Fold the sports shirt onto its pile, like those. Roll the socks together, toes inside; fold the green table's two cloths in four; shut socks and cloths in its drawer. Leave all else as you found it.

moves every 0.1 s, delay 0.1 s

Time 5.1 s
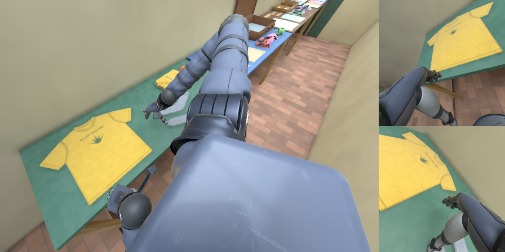C556 R454641358500600500406500533096t515488623i521606624m504606625r487607622l472604602e535540367 L445639263500600500594500467096t515512623i521394624m504394625r487393622l472396602e481631186 E429556

hold
E507498
E527492
E555484
E587476
E616467
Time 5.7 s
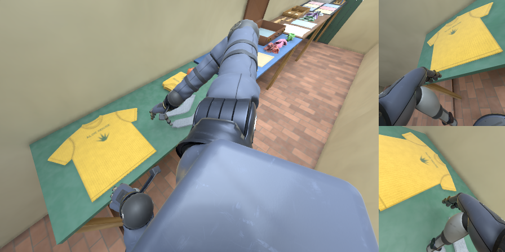C554 R465642361500600500409500541096t515488623i521606624m504606625r487607622l472604602e547541362 L448640268500600500591500459096t515512623i521394624m504394625r487393622l472396602e477631187 E435554

E639461
E655456
E663454
E662454
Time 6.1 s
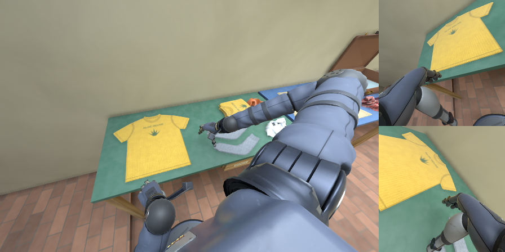C546 R538645359500600500444500583096t515488623i521606624m504606625r487607622l472604602e608543317 L474643288500600500556500417096t515512623i521394624m504394625r487393622l472396602e458634204 E466545

E653457
E635462
E610469
E579477
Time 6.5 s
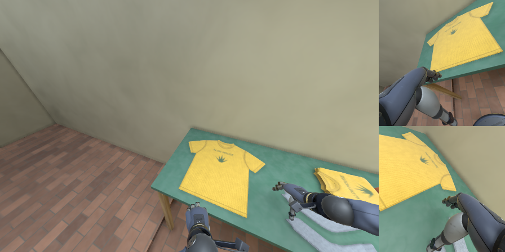C535 R610649306500600500507500600096t515488623i521606624m504606625r487607622l472604602e640548230 L516647289500600500493500400096t515512623i521394624m504394625r487393622l472396602e451638234 E504535

hold
hold
hold
hold
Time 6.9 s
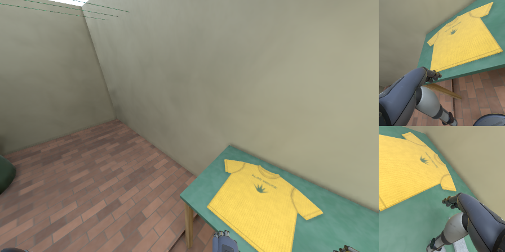C530 R627650274500600500533500594096t515488623i521606624m504606625r487607622l472604602e635549192 L532649283500600500467500406096t515512623i521394624m504394625r487393622l472396602e455640247 E519530

hold
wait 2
E503500
E519497
E546493
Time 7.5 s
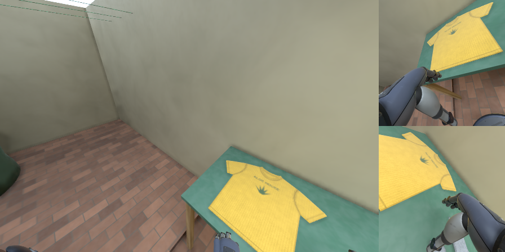C530 R628650272500600500534500594096t515488623i521606624m504606625r487607622l472604602e635549190 L533649282500600500465500406096t515512623i521394624m504394625r487393622l472396602e455640248 E520530

E579488
E610483
E633480
E646478
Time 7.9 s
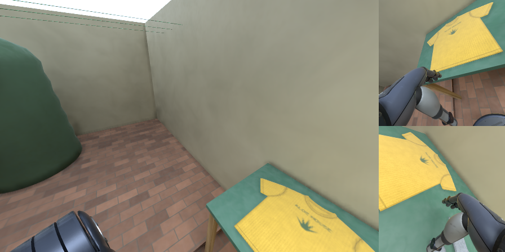C527 R636652227500600500564500577096t515488623i521606624m504606625r487607622l472604602e615551148 L549650268500600500436500423096t515512623i521394624m504394625r487393622l472396602e465641261 E540527

E646478
E633480
E609483
E576489
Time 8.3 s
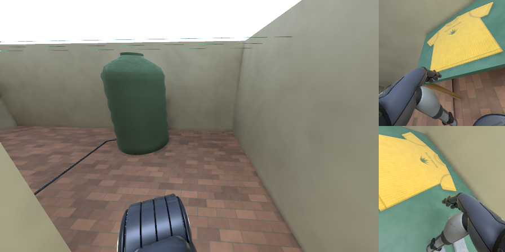C522 R612654150500600500596500527096t515488623i521606624m504606625r487607622l472604602e550553096 L565652233500600500404500473096t515512623i521394624m504394625r487393622l472396602e491644275 E574522

hold
hold
hold
hold
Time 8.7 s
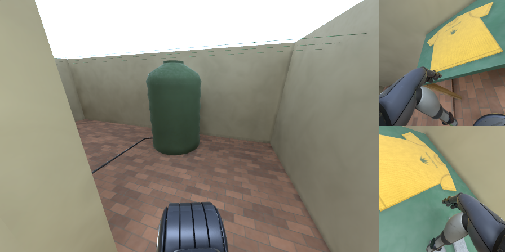C520 R595655129500600500600500507096t515488623i521606624m504606625r487607622l472604602e523553089 L565653220500600500400500493096t515512623i521394624m504394625r487393622l472396602e501644276 E586520

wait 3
E496501
E482505
E459511
E431520
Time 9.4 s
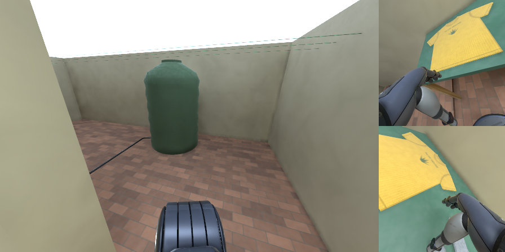C521 R598654133500600500599500511096t515488623i521606624m504606625r487607622l472604602e528553090 L565653222500600500401500489096t515512623i521394624m504394625r487393622l472396602e499644276 E584521

E403528
E379535
E358541
E342546
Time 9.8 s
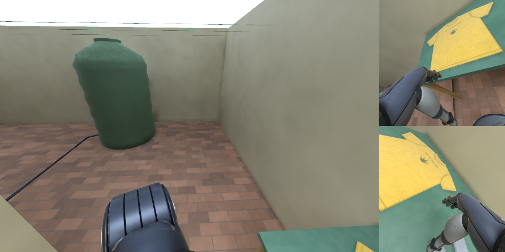C528 R627651180500600500587500550096t515488623i521606624m504606625r487607622l472604602e580550113 L561650249500600500413500450096t515512623i521394624m504394625r487393622l472396602e479641272 E560528

E330549
E325550
E326550
E332549
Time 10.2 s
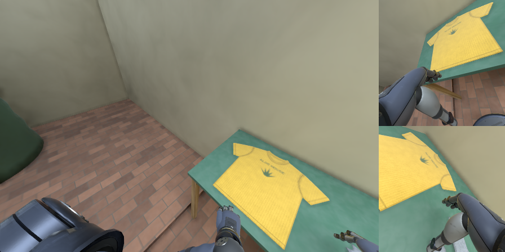C540 R626647277500600500532500595096t515488623i521606624m504606625r487607622l472604602e636546196 L531645285500600500468500405096t515512623i521394624m504394625r487393622l472396602e454637248 E519539

E344545
E361540
E384534
E410526
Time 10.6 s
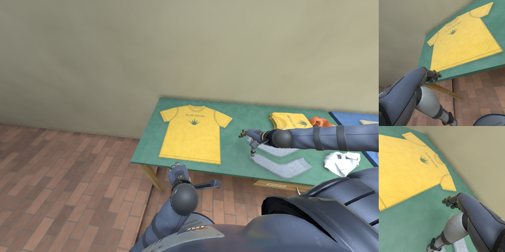C551 R570643346500600500467500594096t515488623i521606624m504606625r487607622l472604602e627542288 L490641294500600500533500406096t515512623i521394624m504394625r487393622l472396602e452633217 E481550

E439518
hold
hold
hold
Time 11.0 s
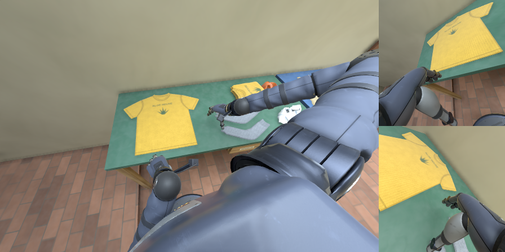C555 R537641361500600500443500582096t515488623i521606624m504606625r487607622l472604602e608540320 L474640290500600500557500418096t515512623i521394624m504394625r487393622l472396602e458631206 E466555

hold
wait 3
Le495500503
Le483500509
Le473500515
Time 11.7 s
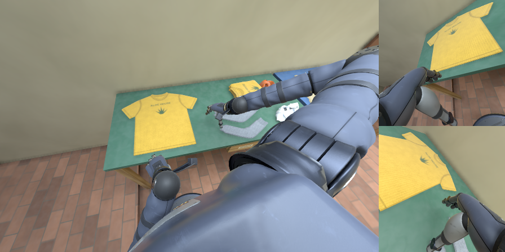C555 R536641362500600500443500582096t515488623i521606624m504606625r487607622l472604602e607540321 L474640290500600500557500418096t515512623i521394624m504394625r487393622l472396602e457631206 E465555

Le470499518
Le472497517
hold
hold
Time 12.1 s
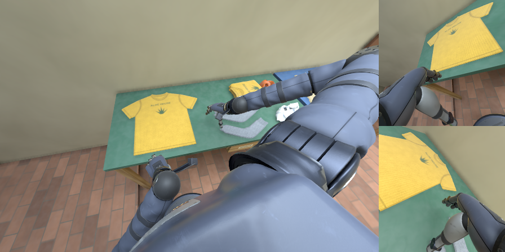C555 R536641362500600500443500582096t515488623i521606624m504606625r487607622l472604602e607540321 L474639290500600500557500418096t515512623i521394624m504394625r487393622l472396602e446631213 E465555

hold
hold
hold
hold
B504500492
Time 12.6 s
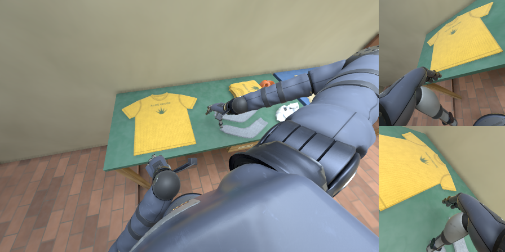C555 R536641362500600500443500582096t515488623i521606624m504606625r487607622l472604602e607540321 L474640290500600500557500418096t515512623i521394624m504394625r487393622l472396602e444630214 E465555

B512500478
B522499461
R500501502 B530499447
B535498438
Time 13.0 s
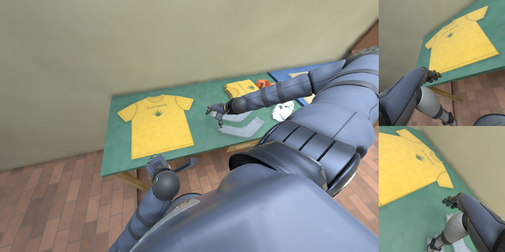C555 R536641362500600500443500582096t515488623i521606624m504606625r487607622l472604602e607540322 L474639290500600500557500418096t515512623i521394624m504394625r487393622l472396602e444630215 E465555

R501501501 B538498432
L501500500 B539497430
B537498433
B533498442
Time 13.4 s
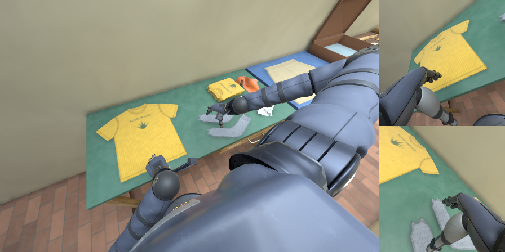C555 R537641362500600500443500582096t515488623i521606624m504606625r487607622l472604602e607540321 L474640290500600500557500418096t515512623i521394624m504394625r487393622l472396602e445630214 E465555

B527499454
R499499499 B518499468
B509500485
R499498498 L500499497
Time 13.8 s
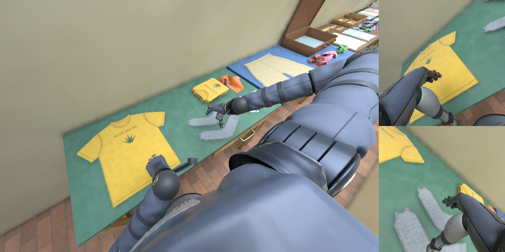C555 R537642361500600500443500582096t515488623i521606624m504606625r487607622l472604602e608540320 L474640289500600499557500418096t515512623i521394624m504394625r487393622l472396602e445630213 E465555

hold
hold
hold
L500500501
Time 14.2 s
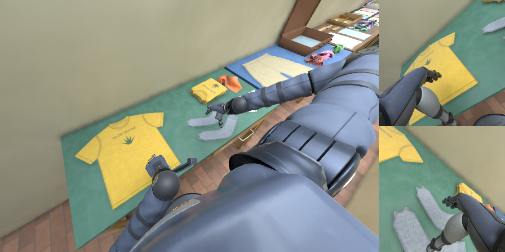C555 R536641362500600500443500582096t515488623i521606624m504606625r487607622l472604602e607540322 L474640290500600500557500418096t515512623i521394624m504394625r487393622l472396602e444630214 E465555

hold
hold
hold
E513501
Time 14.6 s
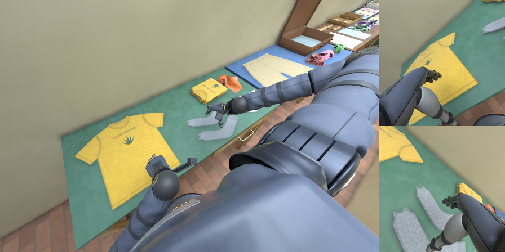C555 R536641362500600500443500582096t515488623i521606624m504606625r487607622l472604602e607540321 L474640290500600500557500418096t515512623i521394624m504394625r487393622l472396602e444630214 E465555

E541503
E576506
E604508
E615509
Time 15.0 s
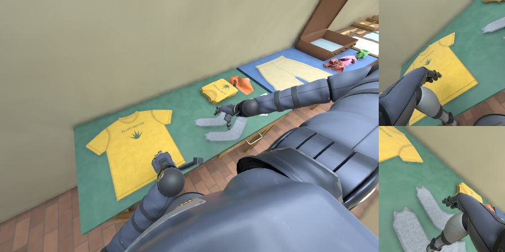C556 R553641356500600500454500589096t515488623i521606624m504606625r487607622l472604602e618540306 L482639293500600500546500411096t515512623i521394624m504394625r487393622l472396602e443630221 E473556

E607509
E580507
hold
hold
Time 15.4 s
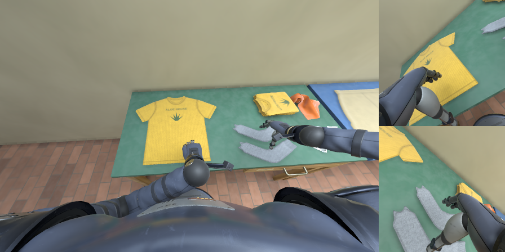C558 R602640321500600500498500600096t515488623i521606624m504606625r487607622l472604602e639539248 L510639296500600500502500400096t515512623i521394624m504394625r487393622l472396602e444630249 E499558

hold
hold
hold
hold
hold
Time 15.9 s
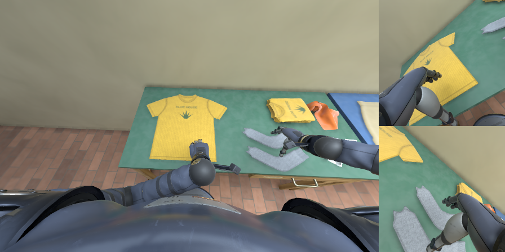C558 R608640314500600500505500600096t515488623i521606624m504606625r487607622l472604602e640539238 L515639295500600500495500400096t515512623i521394624m504394625r487393622l472396602e445629253 E503558

R482500498t500501500i500499500r500496500l500498501 L484501504t500499500i500501500r500504500l500503501
R463501497t500510503i500495502m500497501r500494500l500496502 L469502508t500490503i500505502m500503501r500506500l500504502
R454501496t500503501i500498501m500497500r500497500l500498501 L461502509t500497501i500502501m500503500r500503500l500501501
R454501496t500507501i500493501m500491500r500495500l500496502 L461502509t500493501i500507501m500509500r500505500l500504502
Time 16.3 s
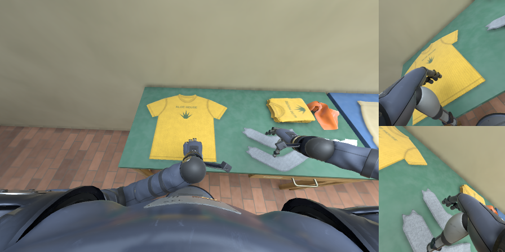C558 R598641313500600500505500600096t515492624i521603625m504605626r488602622l472601604e640546236 L506639297500600500495500400096t515508624i521397625m504395626r488398622l472399604e439629252 E503558

R456501496t500503499i500495500m500490499r500495500l500495503 L463502510t500497499i500505500m500510499r500505500l500505503e461493499
R456501496t500507500i500493500m500493500r500491500 L464502510t500493500i500507500m500507500r500509500e460491499
R456501497t500503499i500496498m500495500r500495500l501495503 L463502510t500497499i500504498m500505500r500505500l500505502e460489497
R455502497t500505500m500495500r500495500 L462503510t500495500m500505500r500505500l501504502
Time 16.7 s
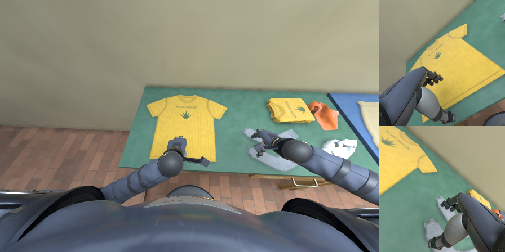C558 R580641312500600500505500600081t515499624i521594627m504595625r488595622l472597606e636572231 L491640302500600500495500400081t515502624i521406627m504405625r488405622l472403606e422627251 E503558

R455502496t500505500i500494499m500495500r500495500l500496502 L462503510t500495500i500506499m500505500r500505500
R456501496t500506500i500496500m500492500r500491500l500495502 L463502509t500494500m500508500r500509500l500506502
R456501496t500505500i500495500m500495500r500495500l500495501 L463502509t500495500i500505500m500505500r500505500l500508502
R456502496t500508500i500496500m500492500r500495500l500492501 L463502510t500492500i500504500m500508500r500505500l500508501
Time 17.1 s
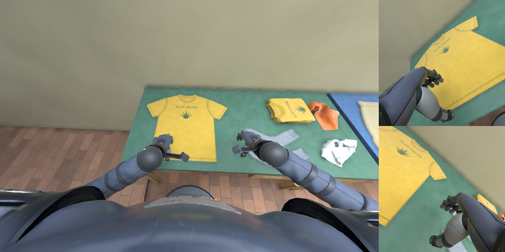C558 R561642310500600500505500600069t515504624i521588626m504588625r488587622l472590609e625595234 L475641306500600500495500400068t515496624i521412626m504412625r488412622l472409609e406620249 E503558

R456502496t500505500i500495500m500495500r500495500l500496500e464537516 L463502510t500495500i500504500m500505500r500505500l500506500e460472494
R456501496t500508500i500492500m500492500r500491500l500496500e462533517 L463502509t500492500i500508500m500508500r500509500l500504500
R456501497t500504500i500495500m500495500r500495500l500496500e460531516 L462502510t500496500i500505500m500505500r500505500l500505500
R459501497t500504500i500495500m500495500r500495500e461526514 L465502509t500496500i500505500m500505500r500505500l500505500
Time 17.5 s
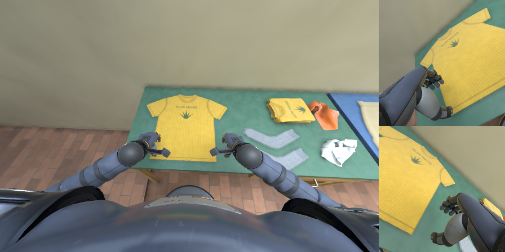C558 R542642308500600500505500600054t515512624i521581625m504580625r488580622l473584609e610612240 L459642310500600500495500400054t515488624i521419625m504420625r488420622l472417609e390609246 E503558

R475501497t500504500i500495500m500496500r500497500l500496500 L478501506t500496500i500505500m500504500r500503500
R491500499t500504500l500497500 Lt500496500r500503500
Rt500501500i500499500m500499500 Lt500499500i500501500m500501500
Rt500509499i500495499m500497499 L502500499500500500500t500491499i500505499m500503499
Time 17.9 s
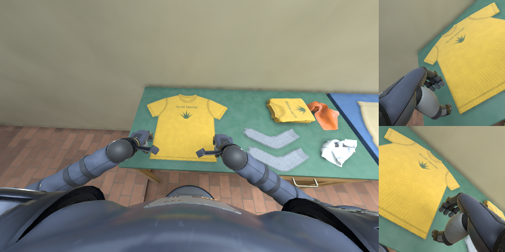C558 R533642307500600500505500600044t515516624i521576625m504576625r488577622l473579609e599619244 L451643312500600500495500400044t515484624i521424625m504424625r488423622l472422609e382600244 E503558

Rt500502500i500499500m500499500 Lt500498500i500501500m499500500
Rt500506500i500496500m500498500 Lt500494500i500504500m500502500
Rt500498500i500502500m500501500 Lt500502500i500498500m500499500
Rt500498500m500501500 Lt500502500m500499500
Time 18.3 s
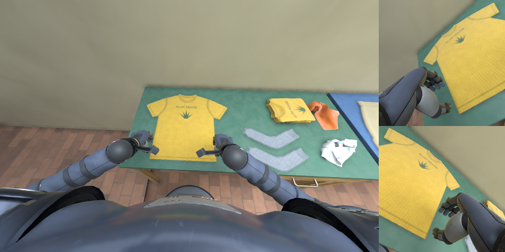C558 R533643307500600500505500600038t515521624i521573625m504574625r488576622l473578609e599619244 L451643312500600500495500400038t515479624i521427625m504426625r488424622l472422609e381600244 E503558

R501503499 L501502500
R501509499e500509500 L500509500e500508500
R500517500e499518501 L500517500e499517500
R499523500e499523501 L500523500e500522499
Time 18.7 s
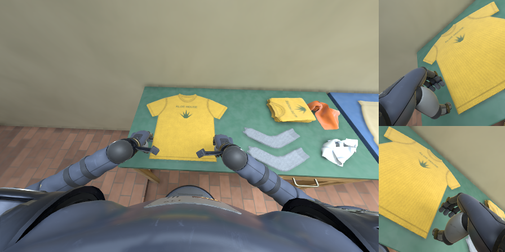C558 R533643307500600500505500600041t515519624i521575625m504575625r488576622l473578609e599618243 L451643312500600500495500400042t515481624i521425625m504425625r488424622l472422609e381599244 E503558

R500525501e500522499 L500525501e500522498
R501525500e500521499 L500525500e500522498
R500519500e500521501 L500519500e499521500
R500511500e499518503 L500511500e499516501
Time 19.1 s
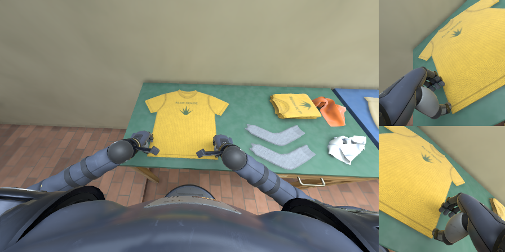C558 R533644307500600500505500600041t515519624i521575625m504575625r488576622l473578609e599618243 L451644312500600500495500400042t515481624i521425625m504425625r488424622l472422609e381599243 E503558

Re499509502
R500500500
hold
hold
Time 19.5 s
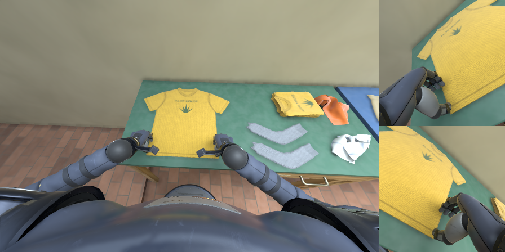C558 R533642307500600500505500600041t515519624i521575625m504575625r488576622l473578609e599619244 L451642312500600500495500400042t515481624i521425625m504425625r488424622l472422609e381600244 E503558

hold
R500505500 L500505500
R500509500 L501509500
R500510499500501500500 L501510499
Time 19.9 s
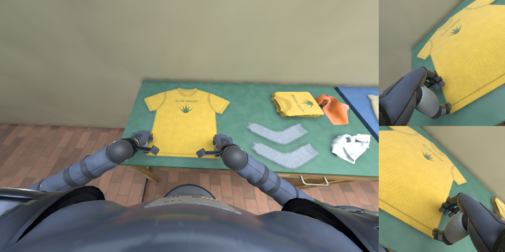C558 R533644307500600500505500600041t515519624i521575625m504575625r488576622l473578609e599619243 L451644312500600500495500400042t515481624i521425625m504425625r488424622l472422609e381600244 E503558

R500510500 L501509500
R500510500 L500510500500501500500
R500510500 L500510500
R500508500 L500507500
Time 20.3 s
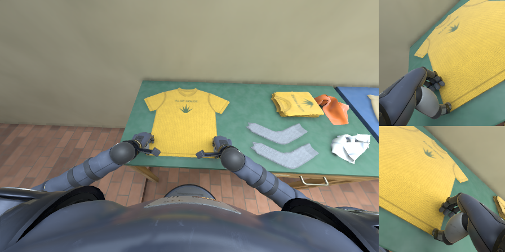C558 R533648307500600500506500600041t515519624i521575625m504575625r488576622l473578609e599619242 L451648312500600500494500400042t515481624i521425625m504425625r488424622l472422609e382601242 E503558

R500505500 L500505500
R501503500 L500504500
R501504500 L500504500
R500505500 Li500500501
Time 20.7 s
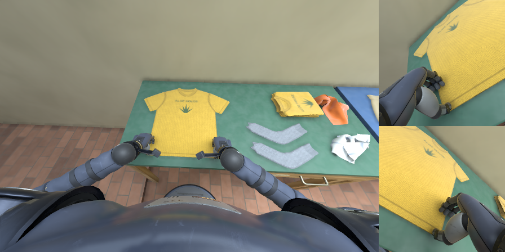C558 R533650308500600500506500600042t515519624i521575625m504575625r488576622l473578609e599619241 L451650312500600500494500400042t515482624i521425625m504425625r488424622l472422609e382602242 E503558

Ri500500501
hold
Ri501500501 Lm501500501
Rt501500501 Lt500500501i501499500
Rt501503501i501498500m500498501r500497500l500497500 Lt500497501i501502500m500503501r500503500l500503500
R500504500t501511499i500493499m500497500r500493500l500493500 L500503500t501488498i500507499m500503499r500507500l500507500
R500503500t502525494i499485497m500493498r500492500l500493500 Lt502475494i499514497m500507498r500508500l500507500
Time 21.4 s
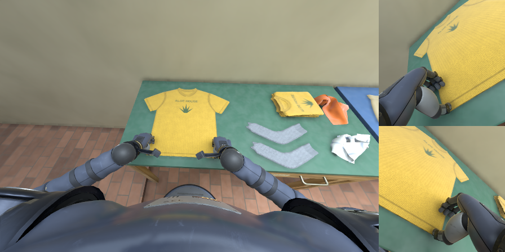C558 R533649308500600501506499600041t515519624i521575626m504575625r488576622l473578609e599619241 L451649312500600501494501400041t515482625i521426626m504425626r488424622l472422609e382602242 E503558

Rt504538487i499478494m500489497r500493500l500494500 Lt504463486i499521494m500511496r500507500l500507500
Rt503528489r500495500l500495500 L500502500500500500500t503474491i500516496m500509498r500505500l500505500
R501501499t501508497i500492498r500494500l500494500 Lt501492498i500508499m500505500r500505500l500506500
Rt500497503i500497500m500498501r500494500l500493500 L500500499t499503502i500504500m500501501r500505500l500505500
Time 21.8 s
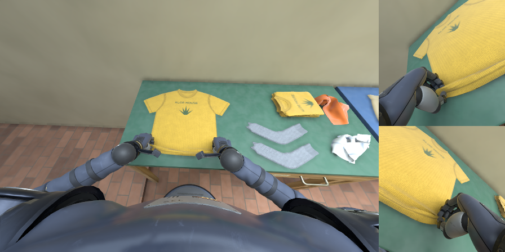C558 R533650307500600500506500600001t517546617i521560623m504564623r488567622l472570609e599619240 L451650312500600500494500400002t517455617i521439623m504436622r488433622l472431609e383602241 E503558

Rt499493504i500498501m500500501r500495500 Lt499506503i500503500m500500501r500505500l500505500
Rt499492504i500499501 Lt499506503r500504500l500504500
Rt499491503i500502501m500502501r500501500l500501500 Lt499508503i500499501m500499501r499500500l501500500
Rt499488503i500507501m500504501r500505500l500506500 Lt499511503i500494501m500497501r500495500l500495500
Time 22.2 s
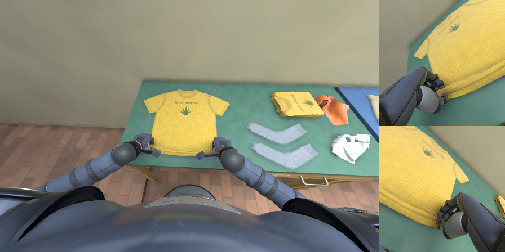C558 R533650307500600500506500600005t516541621i521559624m504563624r488561622l472563609e599619240 L452650312500600500494500400006t516460621i521441624m504437624r488439622l472437609e382602242 E503558

Rt499487503i500509502m500505502r500508500l500508500 Lt499513503i500491502m500495502r500492500l500492500
Rt499488502i500509501 Lt499512502i500491501l500493500
Rt500490501i500508501m500504501 Lt500510502i500492501m500496501
Rt500492501i501507501 Lt500508501i500494501m500497501
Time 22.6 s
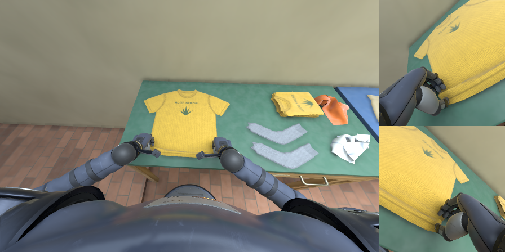C558 R533650308500600500506500600022t515529624i521565625m504567625r488568622l472570609e599619241 L452650312500600501494501400022t515471624i521435625m504433625r488432622l472431609e382602242 E503558

Rt500493501 Lt500506501m500497501
Rt500498500i500502500m500501500r500497500l500497500 Lt500501500i500501500m500501500r500502500l500502500
Rt501510498i500496499m500497499r500495500l500495500 Lt501491498i500503499m500502499r500505500l500505500
Rt502521495i499490498m500494499 Lt502481495i500508498m500505498
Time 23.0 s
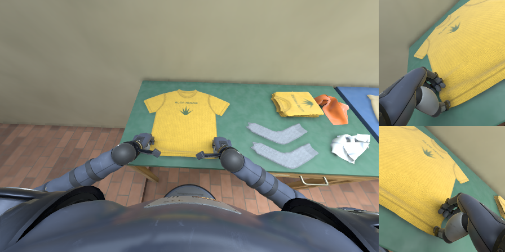C558 R533649308500600500506500600030t515524624i521569625m504569625r488568622l472570609e599619241 L452649312500600500494500400030t515476624i521430625m504431625r488432622l472429609e382602242 E503558

Rt503531490i499485496m500491498 Lt503473492i500512497m500506498
Rt504532486i499483494m500491497 Lt503472489i500514496m500507498
Rt502520490i500487495m500492497r500497500l500497500 Lt502477489i499514496m500507498r500501500l500502500
Rt501512495i500489497m500494499r500496500l500496500 Lt502482491m500507498r500503500l500503500
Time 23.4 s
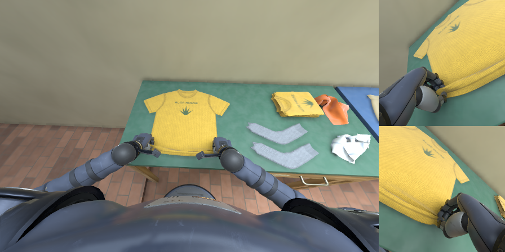C558 R533650307500600500506500600000t517547618i520560623m504562624r488564622l472566609e599619240 L451650312500600500494500400002t517455619i521439623m504437623r488436622l472434609e382602242 E503558

Rt501509496r500496500l500496500 Lt502484492l500503500
Rt501511495i499487496m500496499r500496500l500497500 Lt502482491i500515495m500507498r500504500l500503500
Rt501510496m500495499r500496500l500497500 Lt502482491r500503500l500503500
Rt501511495i500487496l500497500 Lt503479489i500517494m500508498l500503500
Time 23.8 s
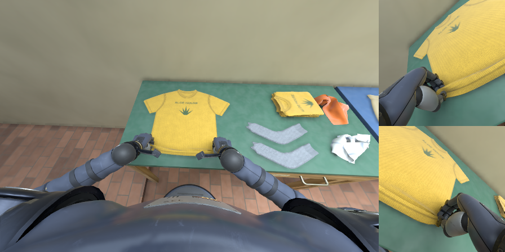C558 R533650307500600500506500600000t517549618i521560624m504558623r488560622l472562609e599619241 L452650312500600500494500400000t517454619i520439624m504440623r488439622l472437609e382602242 E503558

Rt502513494i500486495m501495498 Lt503477487i499518493m501509497r500502500
Rt503518490i500483493m501493497r500498500l501498500 Lt503476486i499519493
Rt502519490i499482493r500498500l501498500 Lt503474485i499521492m501510496r500502500l500501500
Rt503521488i499481492m500493497 Li500521492l500501500
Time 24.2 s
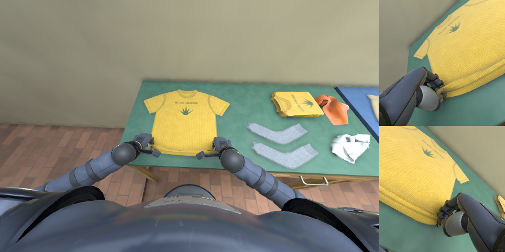C558 R533650307500600500506500600000t517549619i521559624m504556623r488556622l472559609e599619241 L452650312500600501494501400000t517454620i520438624m504441624r488442622l472440609e382602242 E503558

Rt503523486i499479491m500493497l500498500 Ll500502500
Rt503524485i499478491m500492497r500498500 Lt504473484i501522491m500511496r500501500
Ri497478491l500498500 Lr500501500
Rm501493497r500498500
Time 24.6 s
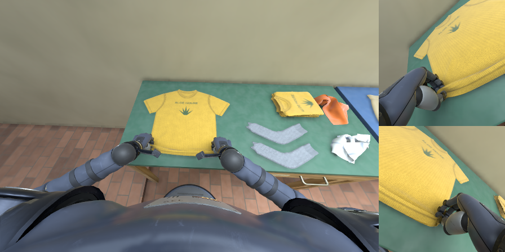C558 R533650307500600500506500600000t518554617i527554624m504553623r488555622l473556610e599619241 L452650312500600501494501400000t517453620i520439625m504441624r488444622l472442609e382602242 E503558

Rt502508496i496494498m500496499r500498500l500498500 Lt503473484i499523491r500501500l500501500
Rl500498500 Lr500501500
Rt498477514i497508506m500502504r500495500l500494500 Lt503473483m501510495
Rt499479513i498506505m500501504r500495500 Lt504473483r500501500l501501500
